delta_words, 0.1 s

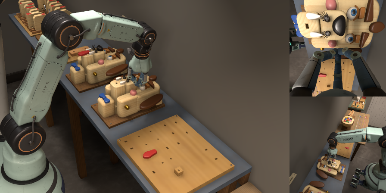R -13 811 1195, -8 99 12, 100 7 7, 0, tips 0 -5 145, 6 3 146, -4 3 146. Base. Camera 957, 1 59 80, 100 -2 0

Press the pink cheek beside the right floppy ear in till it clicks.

R left 17 down 10 near 4 tipaway 1 cw 1 tipleft 1 open 8t500509494i486493490m514492490 B500500500
